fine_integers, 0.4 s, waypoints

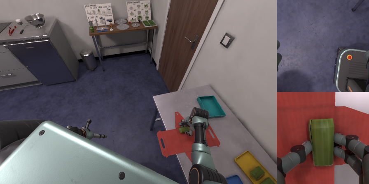R 506 -176 826, 0 0 -100, 84 54 0, 30, tips 0 -24 145, 12 23 147, -12 23 147. L 225 377 900, 37 6 -93, 8 -100 -3, 126, tips 0 75 146, 12 -74 147, -12 -74 146. Base. Camera 121 30 1624, 56 23 -79, 38 -92 0
50611,-17625,82556,15027,27553,31,3003,0,-2405,14536,1151,2303,14658,-1152,2312,14660,22509,37705,89951,-30338,-1180,-5888,12610,0,7501,14583,1151,-7367,14690,-1152,-7405,14649,0,0,0

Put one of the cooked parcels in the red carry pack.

50625,-17641,82532,15024,27546,39,3853,0,-2887,14569,1151,2803,14683,-1152,2858,14686,22513,37723,89943,-30325,-1176,-5887,12610,0,7512,14577,1151,-7358,14697,-1151,-7370,14694,2,-5,2
